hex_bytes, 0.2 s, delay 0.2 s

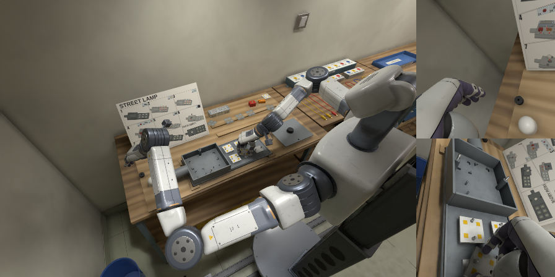R 157 805 668, 1 100 0, -99 1 12, 17, tips 15 25 124, 15 71 125, 7 44 66, -10 41 59, -21 40 53. L -276 653 491, 0 100 0, 94 0 -35, 96, tips 15 12 123, 21 -106 124, 4 -106 125, -13 -107 122, -28 -104 102. Base. Camera 854, -3 72 69, 100 4 0

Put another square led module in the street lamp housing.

8007FF7E1800800800FA780080080080080080080080D7EE8018067F47FC80A7F3800800800800800800000800800800800800800800800800800800800800800800800800800
